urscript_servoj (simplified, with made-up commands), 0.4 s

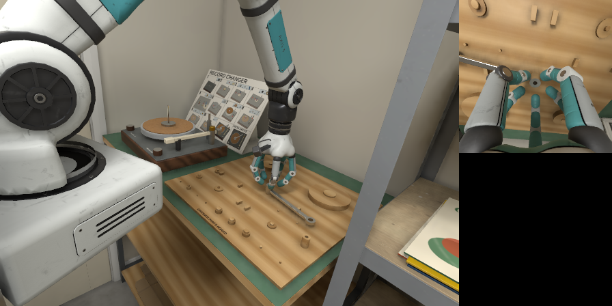R joints 16 40 104 0 37 -42, 569 -141 56, 0 0 -100, 90 44 0, 40, tips 0 -28 147, 26 -8 146, 16 22 146, -16 23 146, -27 -9 146. Torso joints 755. Base. Camera -91 -349 436, 81 43 -41, 50 -86 8
servoj([0.2735, 0.6907, 1.8089, 0.0050, 0.6454, -0.7345])
rq_move(191)
set_thumb([0.000, -0.028, 0.147])
set_index([0.026, -0.008, 0.146])
set_middle([0.016, 0.022, 0.146])
set_ring([-0.016, 0.023, 0.146])
set_little([-0.027, -0.009, 0.146])
set_torso([0.755])
set_base([0.000, 0.000, 0.0000])

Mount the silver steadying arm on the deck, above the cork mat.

servoj([0.2740, 0.7243, 1.8025, 0.0053, 0.6173, -0.7351])
set_middle([0.017, 0.023, 0.147])
set_ring([-0.017, 0.023, 0.146])
set_little([-0.027, -0.009, 0.147])
